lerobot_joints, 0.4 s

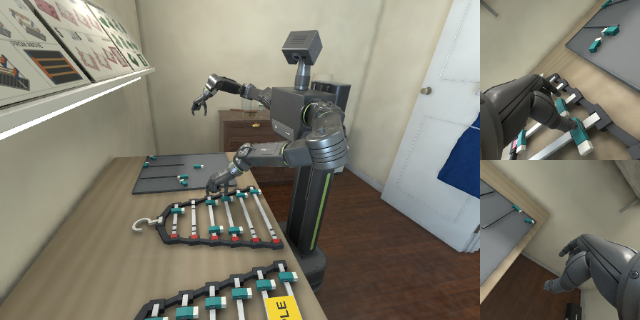R joints 144 93 -128 124 70 -79 47, 441 -403 223, 0 0 -100, 96 -26 0, 36, tips 13 6 105, 12 72 106, 5 36 62, -8 34 56, -18 33 50. L joints 92 55 -117 125 27 -57 87, 494 169 46, 13 -2 -99, -98 15 -13, 36, tips 15 -5 106, 12 -72 105, 5 -36 62, -8 -33 55, -18 -33 50. Torso joints 689. Base. Camera 674 857 523, -33 -84 -42, -94 35 4
{"right_j1.pos": 144.0, "right_j2.pos": 92.8, "right_j3.pos": -128.2, "right_j4.pos": 123.9, "right_j5.pos": 69.8, "right_j6.pos": -78.7, "right_j7.pos": 47.4, "right_grip.pos": 44, "right_thumb_x.pos": 12.7, "right_thumb_y.pos": 6.0, "right_thumb_z.pos": 104.6, "right_index_x.pos": 12.5, "right_index_y.pos": 72.2, "right_index_z.pos": 105.6, "right_middle_x.pos": 5.2, "right_middle_y.pos": 36.2, "right_middle_z.pos": 62.0, "right_ring_x.pos": -8.1, "right_ring_y.pos": 33.7, "right_ring_z.pos": 55.5, "right_little_x.pos": -17.7, "right_little_y.pos": 33.2, "right_little_z.pos": 49.8, "left_j1.pos": 91.6, "left_j2.pos": 55.3, "left_j3.pos": -116.7, "left_j4.pos": 125.0, "left_j5.pos": 26.8, "left_j6.pos": -56.6, "left_j7.pos": 86.8, "left_grip.pos": 45, "left_thumb_x.pos": 15.5, "left_thumb_y.pos": -5.2, "left_thumb_z.pos": 105.7, "left_index_x.pos": 12.4, "left_index_y.pos": -72.2, "left_index_z.pos": 105.4, "left_middle_x.pos": 5.1, "left_middle_y.pos": -36.3, "left_middle_z.pos": 62.1, "left_ring_x.pos": -8.4, "left_ring_y.pos": -33.4, "left_ring_z.pos": 55.2, "left_little_x.pos": -17.7, "left_little_y.pos": -33.3, "left_little_z.pos": 49.6, "t1.pos": 688.8, "forward.pos": 0.0, "left.pos": 0.0, "turn_left.pos": 0.0}

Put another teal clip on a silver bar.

{"right_j1.pos": 144.1, "right_j2.pos": 93.3, "right_j3.pos": -127.9, "right_j4.pos": 124.4, "right_j5.pos": 69.8, "right_j6.pos": -79.2, "right_j7.pos": 47.2, "right_grip.pos": 45, "right_thumb_x.pos": 12.8, "right_thumb_y.pos": 5.9, "right_thumb_z.pos": 104.9, "right_index_x.pos": 12.5, "right_index_y.pos": 72.4, "right_index_z.pos": 105.6, "right_middle_x.pos": 5.2, "right_middle_y.pos": 36.2, "right_middle_z.pos": 62.1, "right_ring_x.pos": -8.1, "right_ring_y.pos": 33.8, "right_ring_z.pos": 55.6, "right_little_x.pos": -18.3, "right_little_y.pos": 33.1, "right_little_z.pos": 49.0, "left_j1.pos": 91.9, "left_j2.pos": 55.2, "left_j3.pos": -116.4, "left_j4.pos": 125.3, "left_j5.pos": 27.0, "left_j6.pos": -57.1, "left_j7.pos": 86.9, "left_grip.pos": 45, "left_thumb_x.pos": 12.9, "left_thumb_y.pos": -4.2, "left_thumb_z.pos": 105.1, "left_index_x.pos": 12.4, "left_index_y.pos": -71.2, "left_index_z.pos": 105.4, "left_middle_x.pos": 5.1, "left_middle_y.pos": -36.6, "left_middle_z.pos": 61.9, "left_ring_x.pos": -8.5, "left_ring_y.pos": -33.4, "left_ring_z.pos": 54.3, "left_little_x.pos": -18.3, "left_little_y.pos": -33.3, "left_little_z.pos": 49.0, "t1.pos": 689.3, "forward.pos": 0.0, "left.pos": 0.0, "turn_left.pos": 0.0}
